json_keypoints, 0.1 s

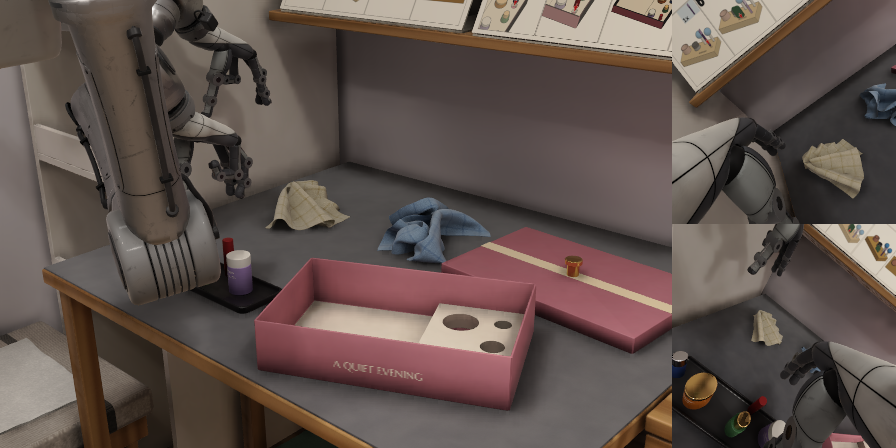R 428 60 147, 0 -1 -100, 100 1 0, 81, tips 11 3 134, 26 100 136, 6 101 135, -11 43 72. L 637 227 219, 0 0 -100, -100 0 0, 104, tips 9 10 133, 26 -112 135, 6 -113 135, -11 -44 71. Base. Camera -357 -931 595, 68 64 -37, 68 -74 -3
{"right": {"points": [427.9, 60.7, 266.7, 377.1, 59.7, 146.9, 478.1, 60.5, 146.6], "thumb": [10.8, 3.2, 133.8], "index": [25.6, 99.8, 135.7], "middle": [6.4, 101.0, 135.3], "ring": [-11.1, 43.0, 71.7]}, "left": {"points": [636.8, 227.5, 339.3, 574.7, 227.4, 219.4, 698.4, 227.4, 219.1], "thumb": [8.7, 10.1, 133.0], "index": [25.8, -112.4, 134.9], "middle": [6.5, -112.6, 135.3], "ring": [-10.7, -43.6, 71.4]}, "base": [0.0, 0.0, 0.000]}

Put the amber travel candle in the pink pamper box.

{"right": {"points": [427.2, 85.4, 254.0, 384.8, 85.0, 134.0, 469.7, 85.8, 134.0], "thumb": [12.3, 9.3, 134.0], "index": [25.6, 89.7, 135.6], "middle": [6.4, 90.0, 135.3], "ring": [-10.8, 43.2, 72.1]}, "left": {"points": [636.9, 226.9, 339.3, 574.8, 226.9, 219.4, 698.5, 226.9, 219.2], "thumb": [8.8, 9.9, 133.1], "index": [25.9, -112.5, 134.8], "ring": [-10.6, -43.2, 71.5]}, "base": [0.0, 0.1, 0.000]}
